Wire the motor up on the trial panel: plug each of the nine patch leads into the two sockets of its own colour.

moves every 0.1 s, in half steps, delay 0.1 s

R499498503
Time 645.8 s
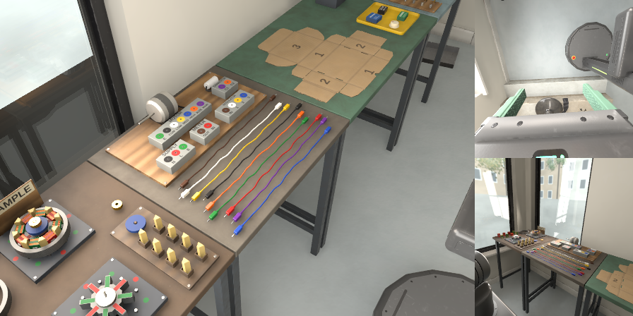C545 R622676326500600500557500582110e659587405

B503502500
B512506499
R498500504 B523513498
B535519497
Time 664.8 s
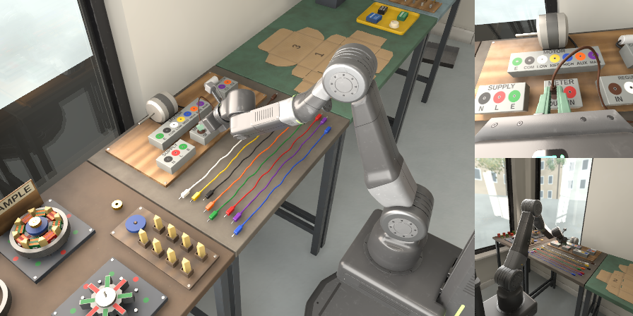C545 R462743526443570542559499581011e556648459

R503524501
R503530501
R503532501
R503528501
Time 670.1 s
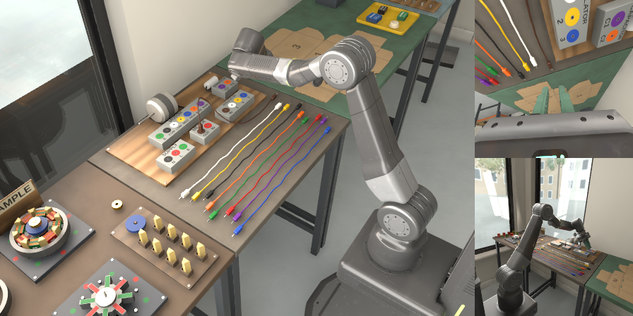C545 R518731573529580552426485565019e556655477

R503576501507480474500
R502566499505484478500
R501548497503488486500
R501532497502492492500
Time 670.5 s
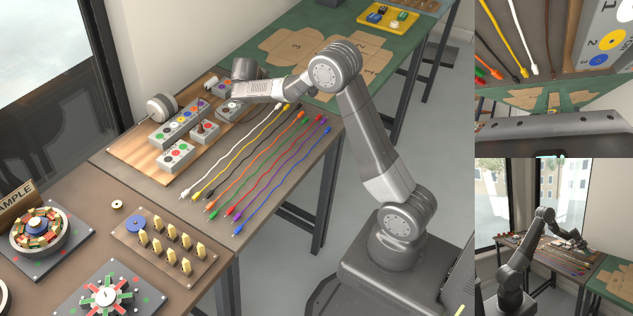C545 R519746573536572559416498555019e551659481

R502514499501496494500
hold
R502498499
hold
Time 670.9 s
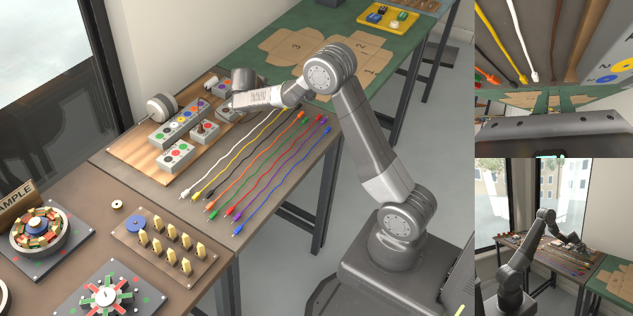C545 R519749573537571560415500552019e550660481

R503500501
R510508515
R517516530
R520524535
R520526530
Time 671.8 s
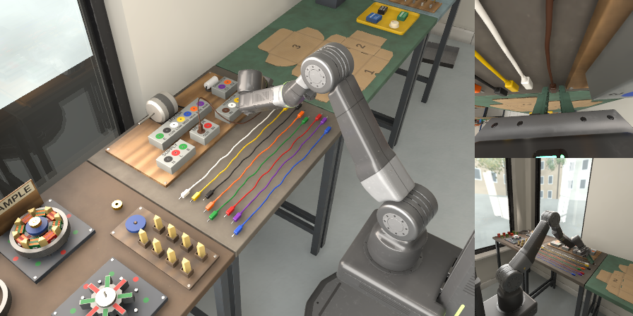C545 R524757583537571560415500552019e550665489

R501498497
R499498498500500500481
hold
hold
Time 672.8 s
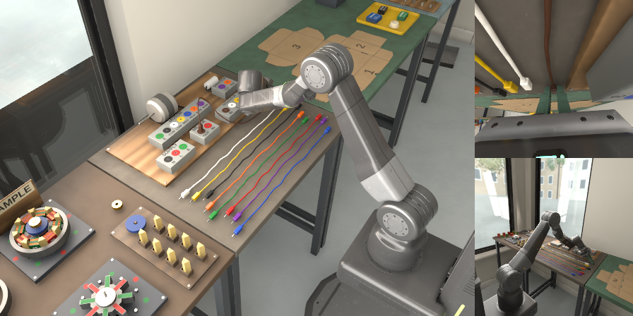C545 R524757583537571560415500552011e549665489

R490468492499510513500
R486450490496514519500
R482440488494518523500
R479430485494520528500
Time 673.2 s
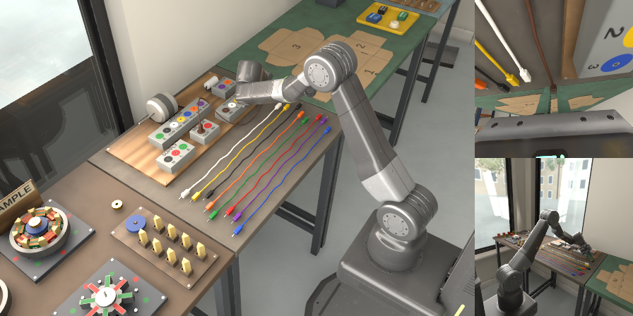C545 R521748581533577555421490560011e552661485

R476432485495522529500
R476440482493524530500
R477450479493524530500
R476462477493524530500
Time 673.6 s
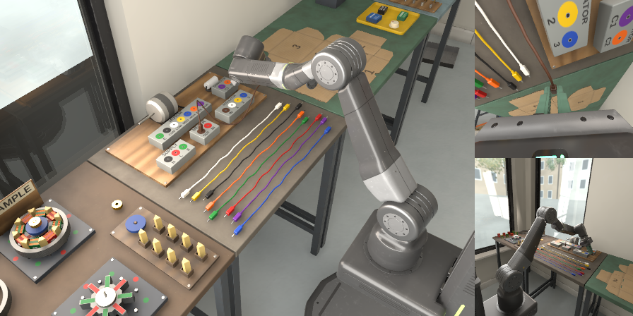C545 R515736577523585547436477573011e556657481

R476472475493522530500
R476482470493522530500
R476488470495524532500
R476492470493524530500
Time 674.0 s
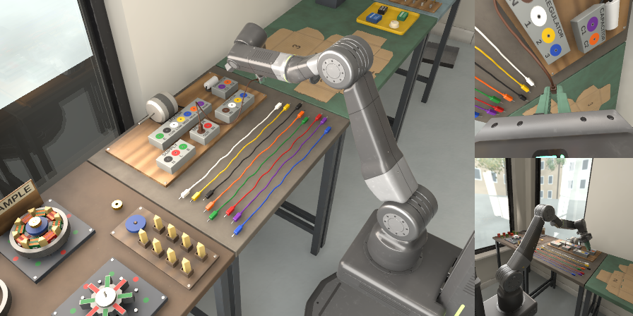C545 R510732572510591540456468584011e558654478

R478492469493522530500
R478492469493522530500
R478490469495522532500
R478492469493522530500
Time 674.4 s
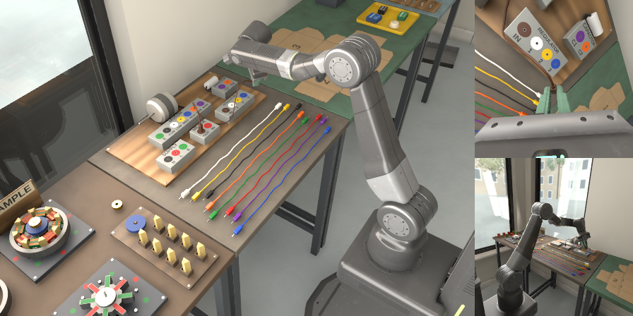C545 R505730565495594535479465591011e562651475

R479492471493524530500
R479492471493524530500
R480492470495522532500
R482492469495522532500
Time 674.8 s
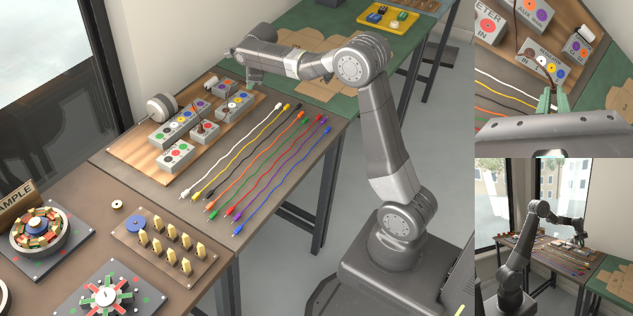C545 R500729559480592533503467594011e566647470

R480492470493522530500
R480494470493522530500
R480494470493522530500
R482494469493524530500
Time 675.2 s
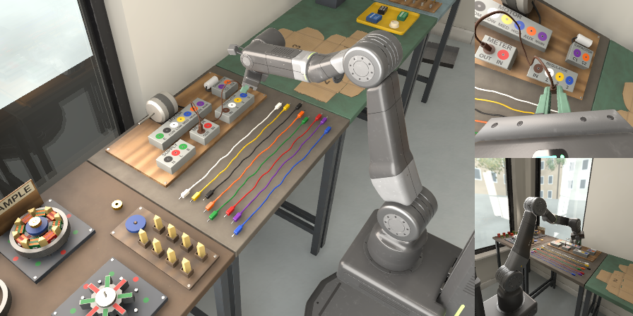C545 R496728553465587533526475593011e570644465

R482494469493524530500
R482498471495522532500
R479506475495522532500
R476524489495522529500
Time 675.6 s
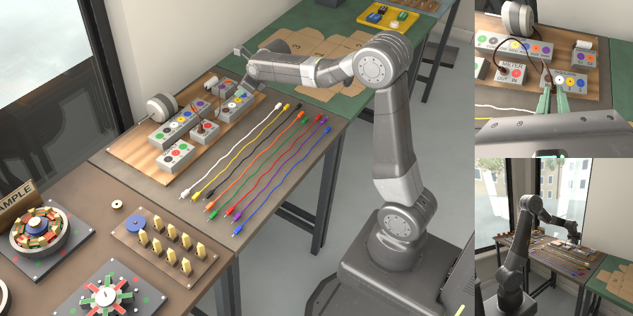C545 R491728547451579537546487588011e574642461

R473542503494522528500
R468550516496518524500
R466548524498512518500
R471536521
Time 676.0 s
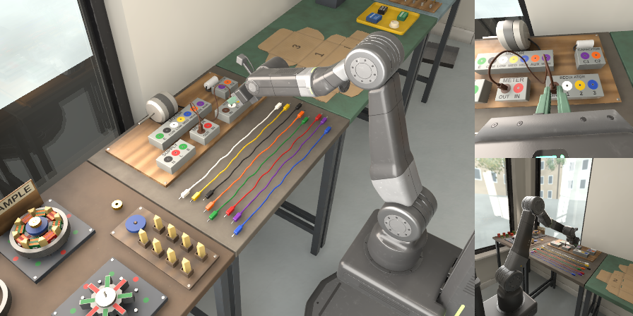C545 R484738550444571542559499581011e567645466

R479520516499502503500
R490504507
hold
hold
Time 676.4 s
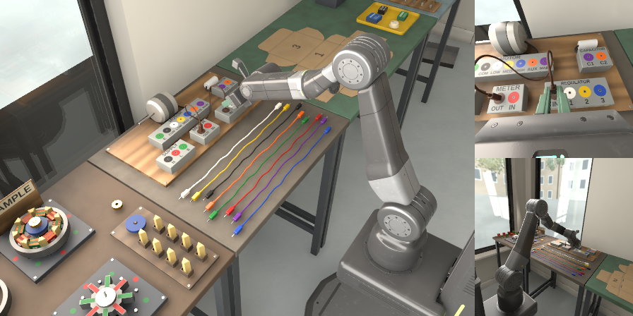C545 R481740553443571542560500580011e564647468

hold
R502502499
R500506500
R500514500
R502518499
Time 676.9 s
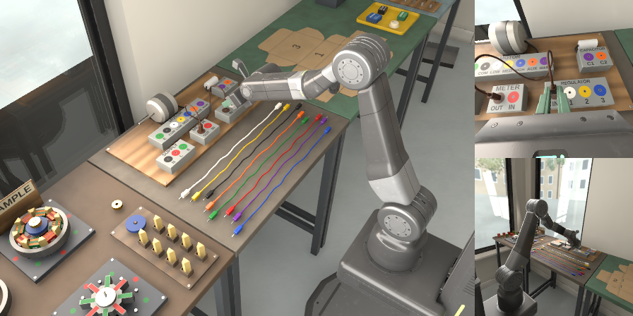C545 R481741553443571542559500580011e563648469

R502514499
hold
hold
hold
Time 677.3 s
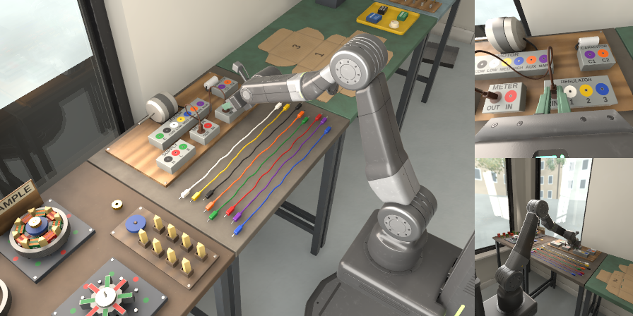C545 R481744553443570542559500580011e563648469

R502512499
R502524499
R502530499
R502532499
R502528499
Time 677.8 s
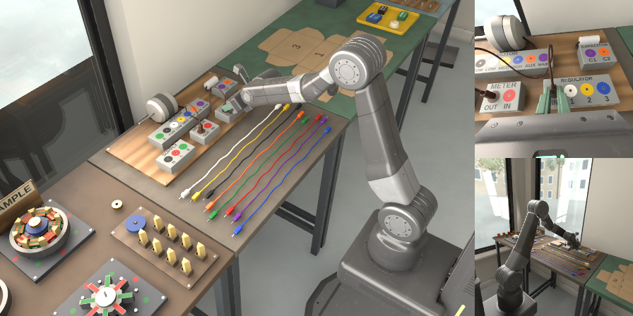C545 R481745553442569543559500580011e562649470

R502526499
R502516499497500495500
R502504499
R502500499
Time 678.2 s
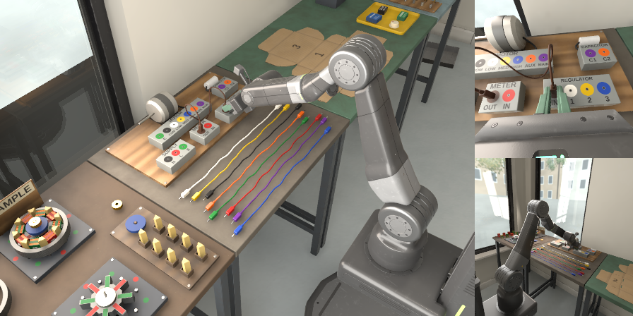C545 R481745553442569543559500581011e562649470

R502496499
hold
hold
hold
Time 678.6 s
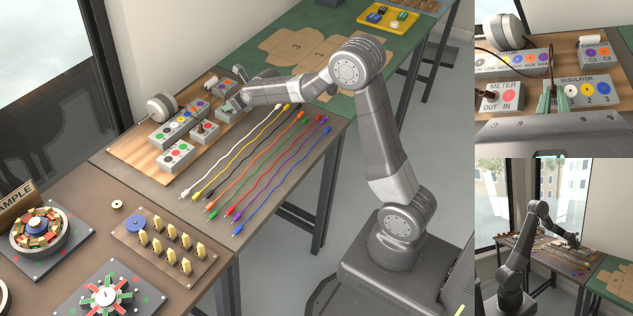C545 R481745553443571542559500581011e562649470

hold
R503494498
hold
hold
R503498498
R503502498500500500510
R503502498500500500508
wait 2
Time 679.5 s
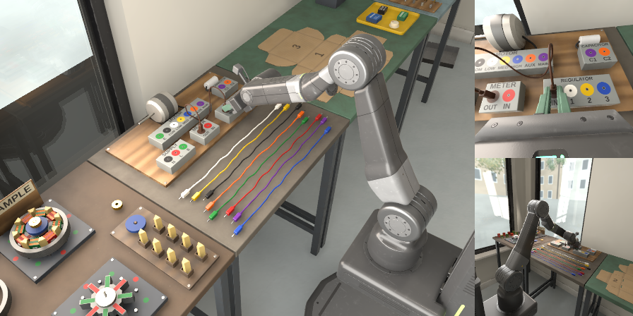C545 R481746553443570542559500581021e562649470

hold
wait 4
R499500498
hold
hold
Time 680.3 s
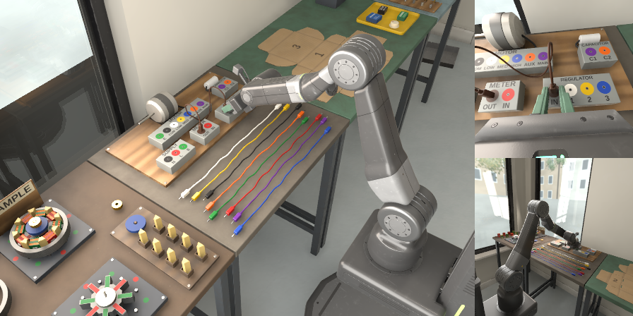C545 R481746552443571542559500581019e562649470

R502500499
hold
hold
R512484490
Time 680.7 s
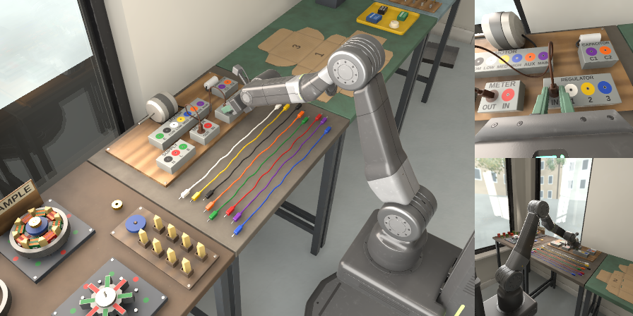C545 R481746553443571542559500581019e562649470

R524468482
R536448474497502499500
R539434472493504497500
R541418468489508498500
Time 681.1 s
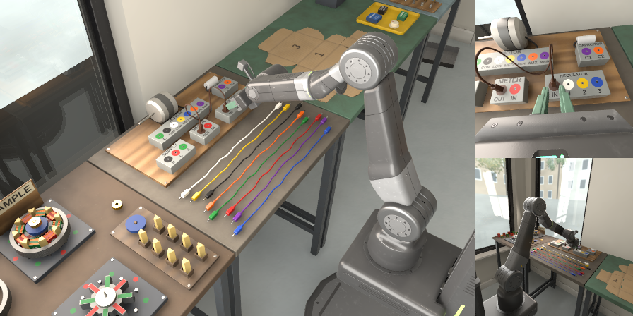C545 R488736548444572541560501580019e570644463

R539410468483512496500
R531412463478514495500
R521422455473516496500
R504446447471520495500
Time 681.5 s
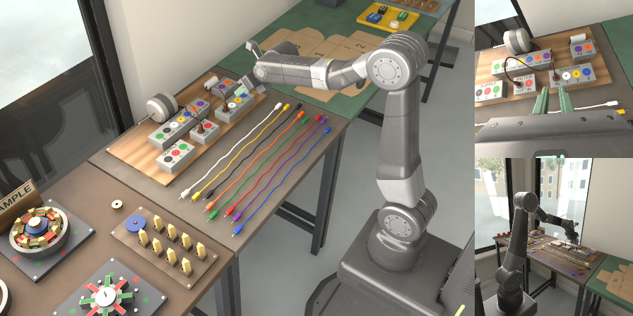C545 R494718540450579535568511572019e581639454

R486472442470522493500
R472492442470520493500
R466502443470520493500
R465506442470520493500
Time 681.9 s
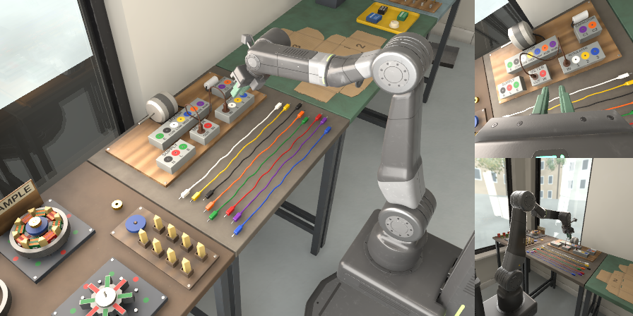C545 R490715528459588524579522556019e579639453

R465508439470520493500
R466508441470520493500
R465506442470520493500
R465506442468520495500
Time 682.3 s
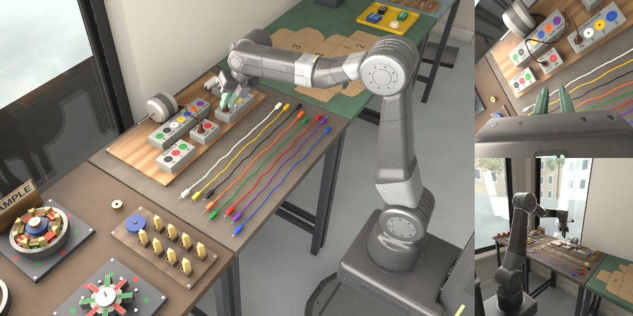C545 R482717515466594509588529538019e572641454

R466506441469520496500
R466506441471520495500
R466506441470520493500
R466506441470520493500
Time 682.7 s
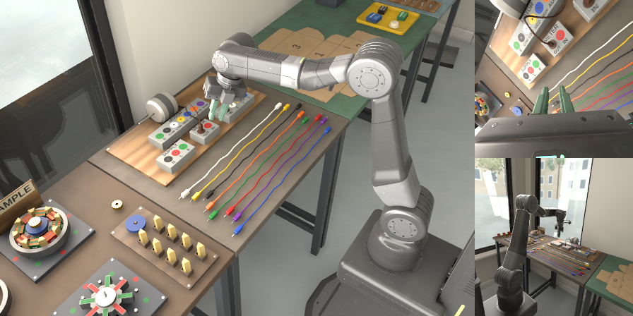C545 R474718502470595492594531517019e566643455

R466506441468520495500
R466506441469520496500
R466506443471522495500
R468506442470522493500
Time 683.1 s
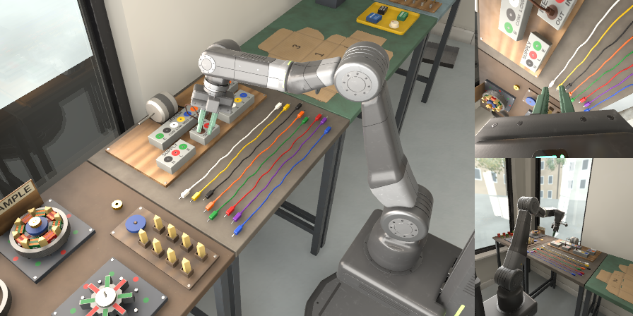C545 R466720490471593476596528495019e560646455

R468508442468520495500
R471516447468520495500
R473524455471520495500
R480538465471520495500
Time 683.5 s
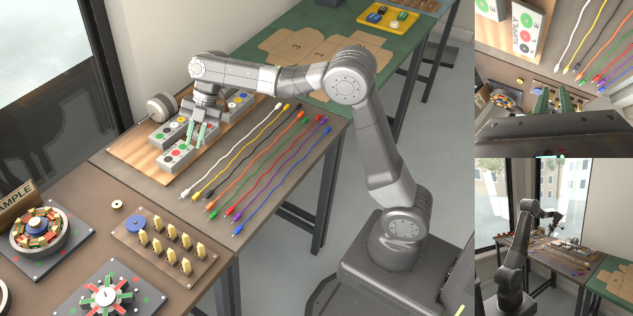C545 R459724479471587460595520474019e555649456

R487552473468520495500
R492566484470520493500
R496576491471520495500
R500574496476518496500
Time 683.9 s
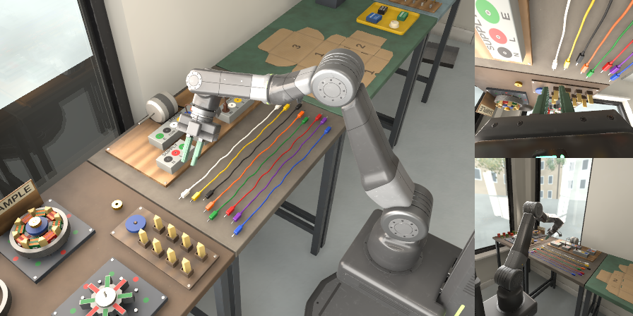C545 R457738475467577446590508457019e549653461

R503564501479516497500
R503548501484510498500
R503532501490506499500
R502514499
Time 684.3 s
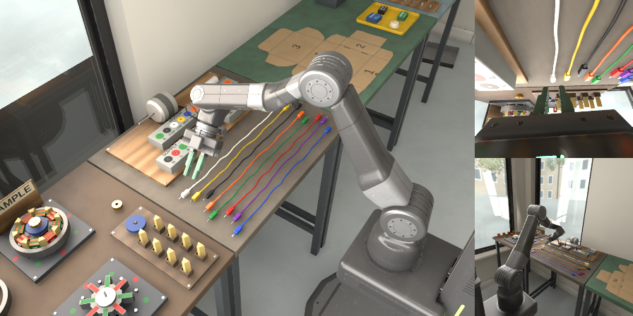C545 R457749475464571440586501449019e545657466

R502502499499502498500
R502498499
R502498499500500500500
R501500497
R496508491500506500500
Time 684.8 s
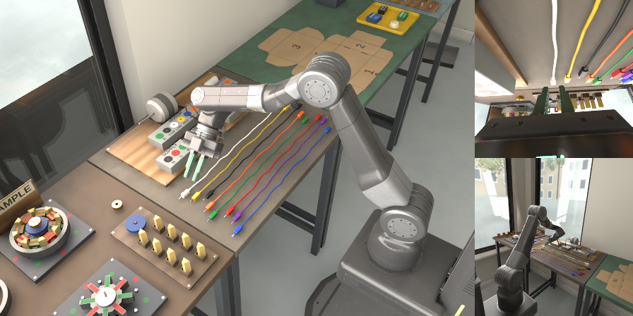C545 R457749475464571439586500449019e544657466

R490518480500512500500
R488524474501514502500
R486526475501510502500
R487524480500506500500
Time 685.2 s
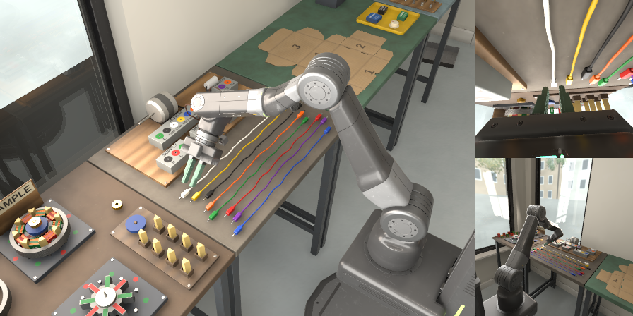C545 R454754471459571443581500442019e543657463

R490522485
R497512492
hold
hold
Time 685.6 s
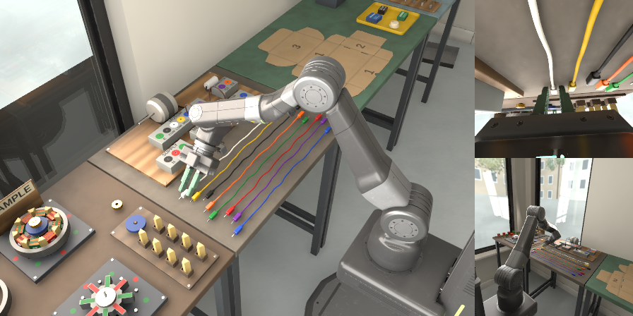C545 R452758468458571443580500441019e541659463

R503498501500500500481
hold
hold
hold
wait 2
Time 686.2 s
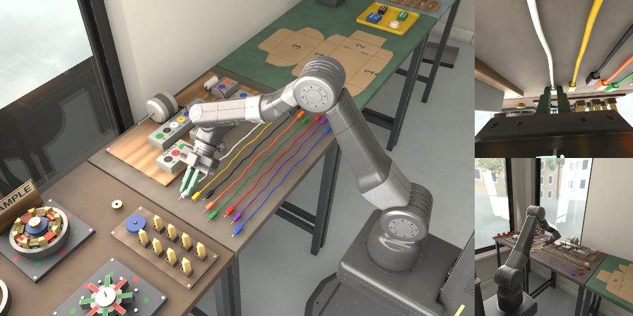C545 R453758468458571443580500441011e541659463

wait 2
R500480504504496502500
R498458511509492503500
R498436518517488504500
R496422524521486503500
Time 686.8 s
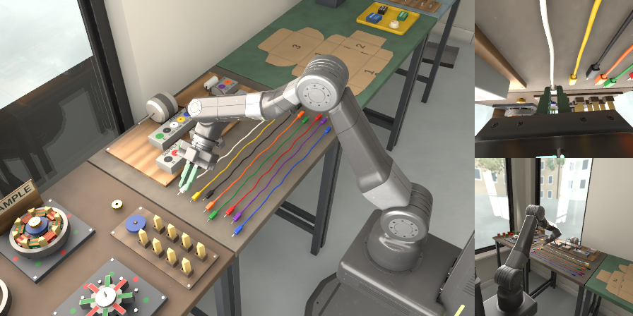C545 R452750470460574446583505445011e544656461

R494408528524484504500
R494402528525482503500
R495404532528480503500
R495414537529480505500
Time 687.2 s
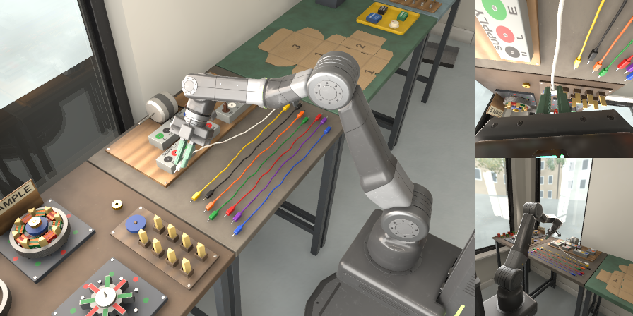C545 R450730477465582456590516459011e549652458

R496430541529478505500
R496448541529478505500
R497466543529478505500
R499476543530478507500
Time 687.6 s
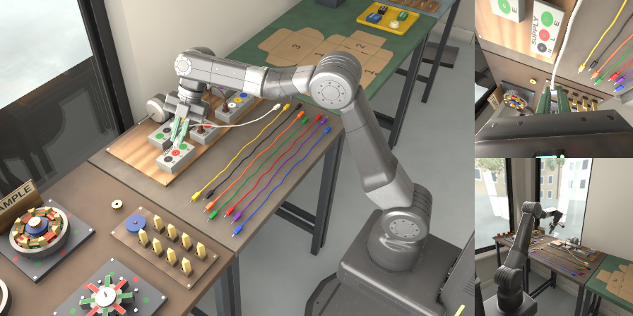C545 R449718486468589469594527479011e549652458

R499482543532478505500
R499484543532480505500
R499488543531480504500
R501488542529478505500
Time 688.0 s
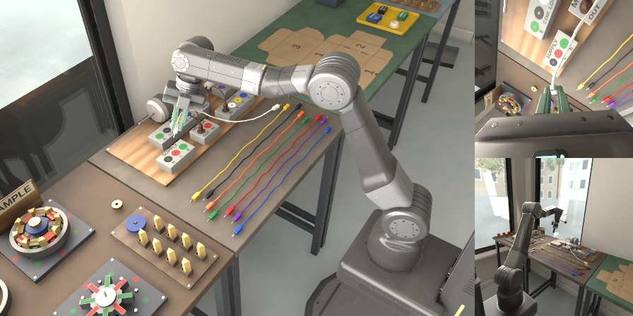C545 R449715495468594485595532501011e548653457

R501486542529478505500
R501486542532478505500
R501486542532480505500
R501486542529480505500
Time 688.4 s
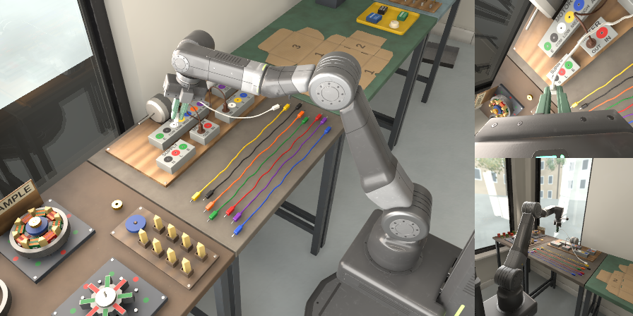C545 R448713504466594501591533524011e549652457

R501488542529478505500
R501488542531478504500
R502488539532478505500
R503488538532480505500
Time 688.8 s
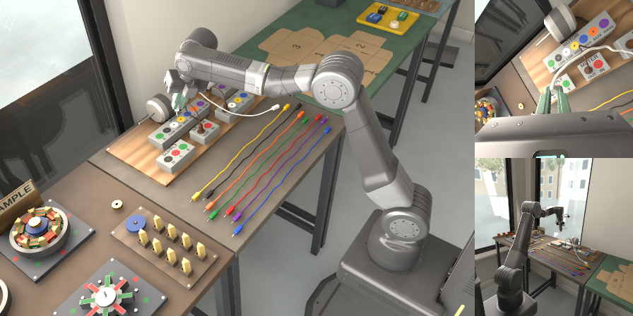C545 R448710513461591516585528545011e551651457

R504488540529480505500
R503488541529478505500
R503490541532478505500
R502498539532478505500
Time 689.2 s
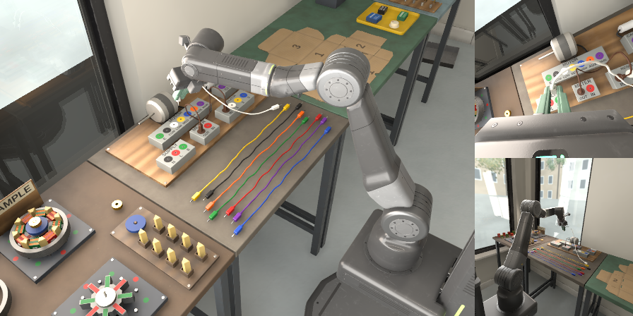C545 R448708522454584529575518564011e553649457

R498518537529480505500
R494544535527480504500
R489568524524484504500
R486582516517488504500
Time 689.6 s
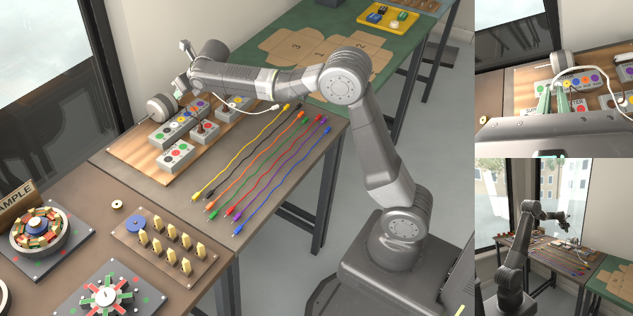C545 R447717529447576538565506576011e553650458

R485586510514492503500
R486582511511492502500
R482574512508494502500
R478560517506496501500
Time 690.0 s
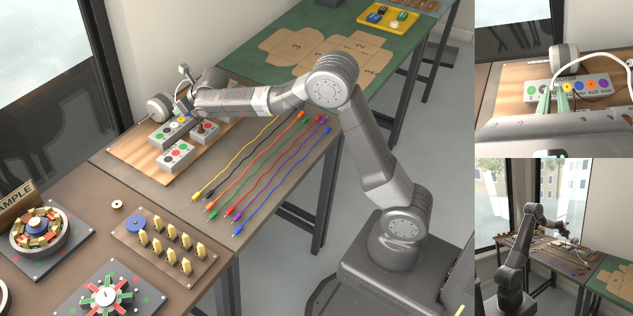C545 R443735532444572541560501580011e546655461

R479538516
R483518514
R491504508501500502500
hold
